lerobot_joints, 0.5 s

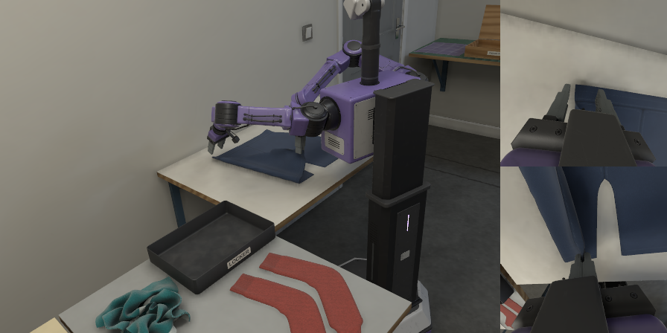R joints 114 -10 76 103 -51 -71 110, 263 171 107, -3 13 -99, 27 -95 -14, 4. L joints 115 63 45 95 -89 -52 69, 611 402 64, 49 7 -87, 26 -96 7, 50. Torso joints 707. Base. Camera -1090 1087 900, 79 -40 -46, -49 -87 -10
{"right_j1.pos": 113.6, "right_j2.pos": -10.2, "right_j3.pos": 75.9, "right_j4.pos": 102.7, "right_j5.pos": -50.7, "right_j6.pos": -70.8, "right_j7.pos": 110.0, "right_grip.pos": 5, "left_j1.pos": 115.2, "left_j2.pos": 62.9, "left_j3.pos": 45.3, "left_j4.pos": 94.8, "left_j5.pos": -89.3, "left_j6.pos": -51.8, "left_j7.pos": 68.9, "left_grip.pos": 53, "t1.pos": 707.0, "forward.pos": 0.0, "left.pos": 0.0, "turn_left.pos": 0.0}

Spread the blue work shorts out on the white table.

{"right_j1.pos": 113.6, "right_j2.pos": -10.1, "right_j3.pos": 75.9, "right_j4.pos": 102.7, "right_j5.pos": -50.7, "right_j6.pos": -70.8, "right_j7.pos": 109.9, "right_grip.pos": 2, "left_j1.pos": 112.9, "left_j2.pos": 61.7, "left_j3.pos": 44.7, "left_j4.pos": 93.1, "left_j5.pos": -91.3, "left_j6.pos": -47.9, "left_j7.pos": 69.3, "left_grip.pos": 53, "t1.pos": 707.1, "forward.pos": 0.0, "left.pos": 0.0, "turn_left.pos": 0.0}
